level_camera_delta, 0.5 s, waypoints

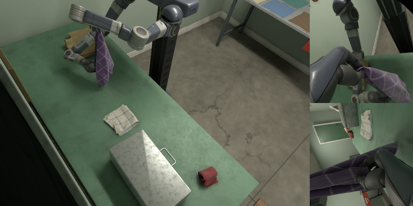R -273 1074 1080, 88 -47 -4, 28 59 -76, 0, tips 15 44 122, 20 56 125, 4 57 124, -12 54 122, -27 56 109. L -245 803 1062, 4 99 13, -27 14 -95, 0, tips 12 -48 121, 20 -55 125, 4 -56 125, -13 -50 122, -27 -53 109. Base. Camera 2041, 8 80 59, 100 -10 0

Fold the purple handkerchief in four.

R500500500t503521490i499487495m500494497r500499500l500499500 L500500500t506480490i500516493m500507497r500500500l500500500 B500500500
